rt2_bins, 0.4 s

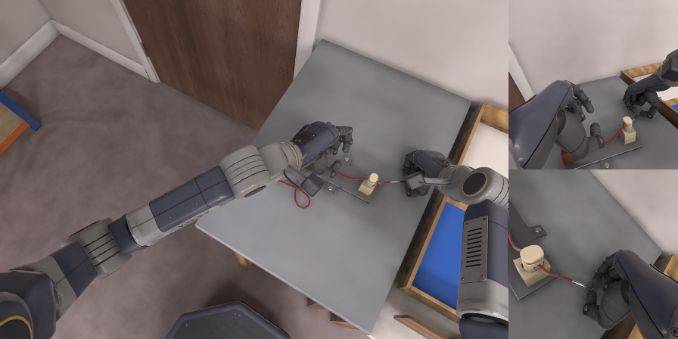R 673 -119 758, -14 10 -99, 87 49 -7, 4, tips 17 32 106, 18 59 108, 7 44 64, -10 43 57, -22 41 51. L 590 22 872, 30 -53 -79, -95 -7 -31, 9, tips 17 -29 107, 18 -64 108, 7 -43 72, -10 -40 62, -21 -39 56. Base. Camera 265 -7 1493, 31 25 -92, 55 -84 -4

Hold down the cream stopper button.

0 120 126 165 128 128 128 230 128 127 128 128 131 128 128 127 133 128 128 131 129 127 131 100 182 141 128 128 128 224 128 128 128 128 128 128 128 128 128 128 127 129 128 128 130 128 128 128
